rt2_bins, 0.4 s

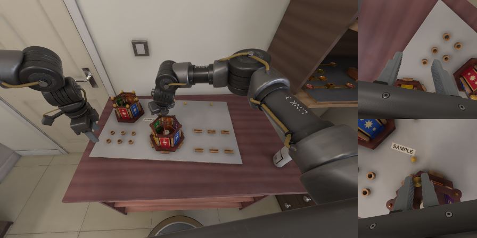R 633 12 150, 43 15 -89, 34 -94 0, 15. L 498 271 205, 0 0 -100, 98 19 -1, 50. Base. Camera 128 -11 662, 65 -10 -75, -15 -99 0

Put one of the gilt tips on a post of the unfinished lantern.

0 128 128 121 128 128 128 254 128 128 128 128 128 128 139 128 128 128
